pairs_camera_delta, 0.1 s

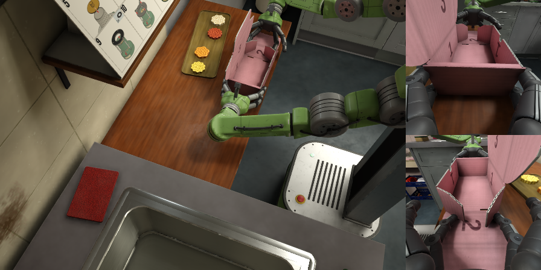R 221 -335 1356, -35 91 -21, -93 -31 19, 126, tips 18 -89 137, 18 89 137, -18 45 152, -18 -38 151. L 146 -168 1259, 36 -59 73, 93 32 -20, 117, tips 18 70 147, 18 -64 147, -18 -64 147, -18 65 147. Base. Camera 1831, 0 -53 -85

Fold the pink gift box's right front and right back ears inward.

R: position x=+0 y=+0 z=+0 rotation rx=+0.0 ry=+0.0 rz=-0.1 thumb thumb_x=+0 thumb_y=-1 thumb_z=+0 index index_x=+0 index_y=+0 index_z=+0 middle middle_x=+0 middle_y=-14 middle_z=-1 ring ring_x=+0 ring_y=+14 ring_z=-2 | L: position x=-1 y=+0 z=+0 rotation rx=+0.0 ry=-0.2 rz=-0.4 grip=-15 thumb thumb_x=+0 thumb_y=-20 thumb_z=+5 index index_x=+0 index_y=+36 index_z=+2 middle middle_x=+0 middle_y=+38 middle_z=+2 ring ring_x=+0 ring_y=-41 ring_z=+1 | base forward=+0 left=+0 turn_left=+0.0
